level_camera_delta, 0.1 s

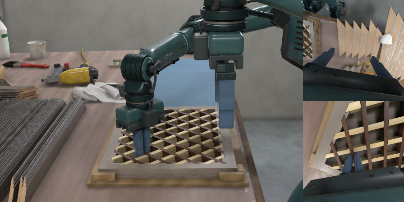R -41 482 1114, 1 100 2, 76 -2 65, 8. L 102 249 741, 0 100 1, -8 1 -100, 110. Base. Camera 516, -1 30 95, 100 4 0

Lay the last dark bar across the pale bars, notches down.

R500502502498500502492 L500500500 B500500500
